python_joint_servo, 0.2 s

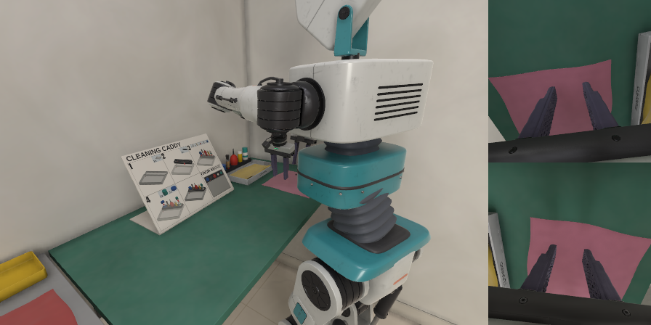R joints 85 46 -102 81 -84 68 -79, 533 -260 69, 3 16 -99, -93 -36 -9, 46. L joints 94 1 -115 86 -92 55 18, 458 -79 70, 15 -16 -98, 92 38 8, 46. Torso joints 386. Base. Camera -364 553 480, 84 -45 -32, -49 -87 -5
right.servo_j([1.485, 0.802, -1.779, 1.405, -1.461, 1.181, -1.380])
right.gripper.move(0.046)
left.servo_j([1.645, 0.026, -2.012, 1.494, -1.609, 0.961, 0.320])
left.gripper.move(0.046)
torso.move(0.386)
base.move(0.000, 0.000, 0.000)

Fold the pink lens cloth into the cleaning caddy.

right.servo_j([1.435, 0.816, -1.787, 1.369, -1.424, 1.204, -1.436])
left.servo_j([1.574, -0.023, -2.007, 1.423, -1.561, 0.973, 0.256])
